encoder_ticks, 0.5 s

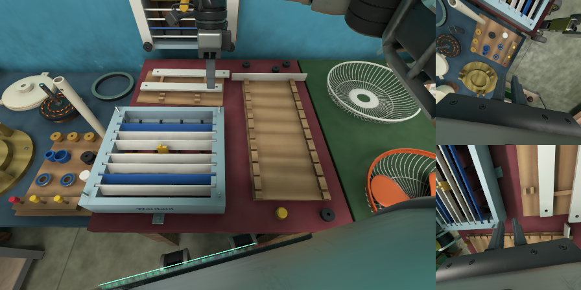R joints 92 18 -99 62 -71 91 -32, 505 -91 111, -25 7 -96, 94 -23 -26, 18. L joints 112 77 -84 115 -73 113 -49, 340 349 277, 0 0 -100, -100 0 0, 13. Torso joints 361. Base. Head -13 57. Camera 108 -16 441, 52 -12 -84, -23 -97 0
3096,2247,924,2758,1238,3088,1681,18,3326,2925,1089,3352,1215,3329,1491,13,361,0,0,2048,1897,2701

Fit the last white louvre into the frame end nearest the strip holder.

3110,2373,907,2735,1154,3054,1532,18,3326,2925,1089,3351,1215,3329,1490,13,361,0,0,2048,1898,2701
